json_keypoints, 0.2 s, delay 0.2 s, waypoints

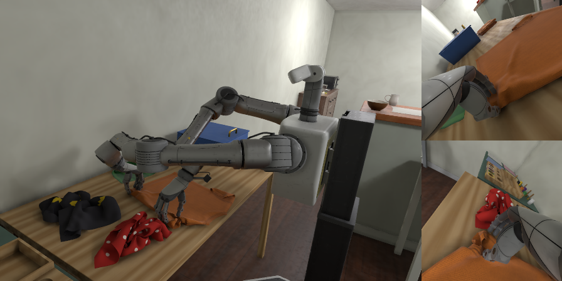R 424 320 814, 0 0 -100, 33 94 0, 43, tips 14 21 135, 25 81 136, 7 81 135, -12 81 131. L 710 237 797, 0 -3 -100, 16 99 -3, 31, tips 15 -27 134, 25 -74 136, 6 -75 136, -12 -75 131. Base. Camera -142 1065 1426, 47 -83 -31, -86 -51 7
{"right": {"points": [423.9, 319.6, 934.3, 413.5, 289.7, 814.3, 434.5, 349.6, 814.3], "thumb": [13.7, 21.3, 134.6], "index": [25.0, 80.9, 135.8], "middle": [6.6, 80.9, 135.5], "ring": [-11.5, 81.4, 131.4]}, "left": {"points": [709.9, 240.1, 917.2, 713.8, 261.8, 796.5, 705.4, 211.5, 798.0], "thumb": [14.7, -27.2, 134.4], "index": [24.7, -74.1, 135.8], "middle": [6.3, -74.7, 135.5], "ring": [-11.7, -74.8, 131.4]}, "base": [0.0, 0.0, 0.000]}

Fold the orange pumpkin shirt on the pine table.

{"right": {"points": [424.1, 319.4, 934.3, 413.7, 289.5, 814.3, 434.7, 349.2, 814.3], "thumb": [13.3, 21.1, 134.6]}, "left": {"points": [710.6, 239.6, 913.6, 713.8, 261.8, 792.9, 705.3, 211.2, 794.3], "thumb": [14.2, -27.0, 134.5], "index": [24.8, -75.0, 134.7], "middle": [6.3, -74.6, 135.8], "ring": [-11.7, -75.7, 131.4]}, "base": [0.5, 0.0, 0.000]}
